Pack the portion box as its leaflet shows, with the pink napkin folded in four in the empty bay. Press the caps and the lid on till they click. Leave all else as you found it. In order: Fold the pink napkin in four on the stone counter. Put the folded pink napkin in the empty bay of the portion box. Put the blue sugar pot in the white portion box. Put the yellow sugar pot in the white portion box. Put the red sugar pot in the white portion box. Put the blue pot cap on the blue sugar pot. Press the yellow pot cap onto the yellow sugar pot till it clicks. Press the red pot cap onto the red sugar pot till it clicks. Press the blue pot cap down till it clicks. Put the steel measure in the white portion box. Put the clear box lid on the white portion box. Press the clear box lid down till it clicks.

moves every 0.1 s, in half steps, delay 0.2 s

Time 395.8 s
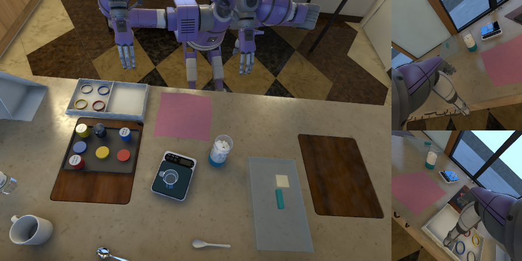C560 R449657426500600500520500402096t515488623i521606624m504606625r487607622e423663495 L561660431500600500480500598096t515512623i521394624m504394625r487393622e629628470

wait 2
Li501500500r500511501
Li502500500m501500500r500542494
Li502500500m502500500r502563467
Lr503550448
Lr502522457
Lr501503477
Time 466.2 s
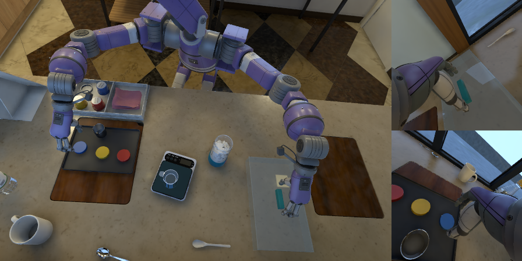C560 R401693347500600501479501402067t515506624i524588625m506588625r490540566e398661444 L595686295500600500504500600088t515505624i524402626m507402625r490460566e601655391

hold
hold
R498520500t500503500i500497500m500497500
R498538500t500504500i499498500m500498500
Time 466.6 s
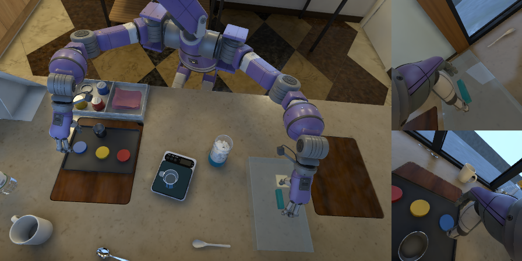C560 R401693346500600500479500402067t515506624i524588625m506588625r490540566e399661443 L595686295500600500504500600088t515505624i524402626m507402625r490460566e601655391

R500552500t500510500i499495500m500496500r500500498
R500550500t500502500i500499500m500499500r500499500
R500544500t500499500m500499500r500500501
R500532500r500500501
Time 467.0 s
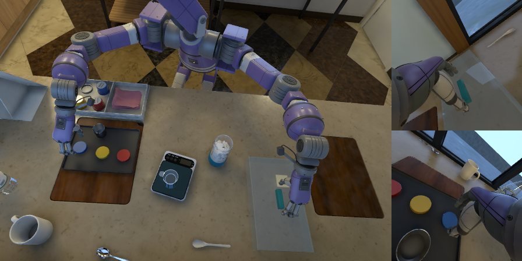C560 R401701346500600500479500402057t515512624i523584625m506585625r490540565e398664444 L595686295500600500504500600088t515505624i524402626m507402625r490460566e601655391

R500516500
hold
R500502500
hold
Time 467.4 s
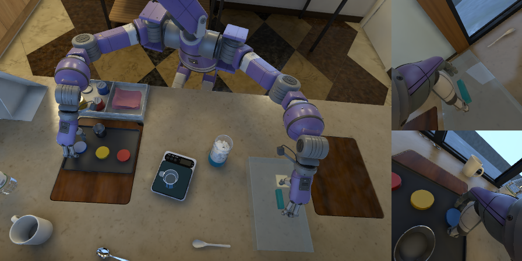C560 R401706346500600500479500402060t515510624i524584625m506585625r490540566e398667444 L595686295500600500504500600088t515505624i524402626m507402625r490460566e601655391

Rt500503500i500497500m500497500
Rt500505500i500495500m500495500
R500502500i500495500m500495500
Rt500504500i500495500m500495500
Rt500504500i500495500m500495500
Rt500499500i500495500m500495500
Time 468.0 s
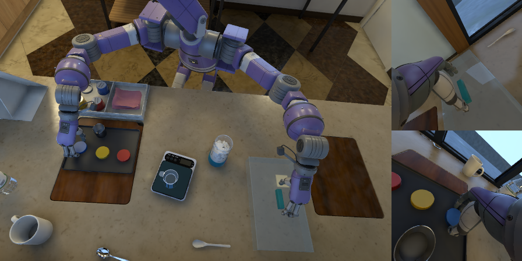C560 R401707346500600500479500402051t515514624i524580625m506580625r490540566e398667444 L595686295500600500504500600088t515505624i524402626m507402625r490460566e601655391

Rt500507499m500497499
Rt501524495i499490498m500491497r500500497
R500494500t503540488i498484496m499484494
R500468500t504542486i498480495m499481494r500500497e500478502
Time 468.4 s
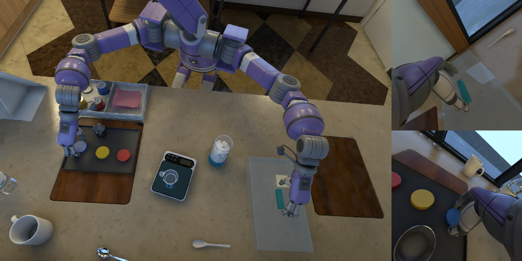C560 R401707346500600500479500402048t515513624i524576626m506576625r490540566e398668444 L595686295500600500504500600088t515505624i524402626m507402625r490460566e601655391

R500438502t504542485i498478494m499479493r500500497
R502414516
R506410536500498500500t504542485r500500497
R506434568500494500500i497478495r500501497
